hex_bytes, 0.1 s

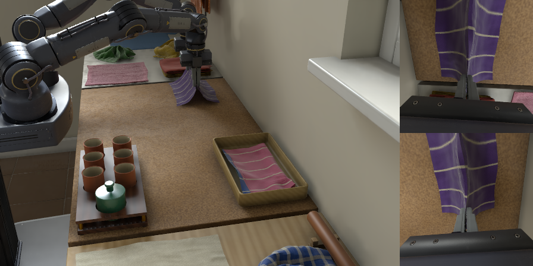R -22 599 1592, 0 100 0, 99 0 16, 2. L -52 598 1775, 0 100 0, -99 0 -16, 2. Base. Camera 676, -1 45 89, 100 1 0

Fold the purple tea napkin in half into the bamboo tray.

7FA80878E800800800F65803800792800800800F6C800800800
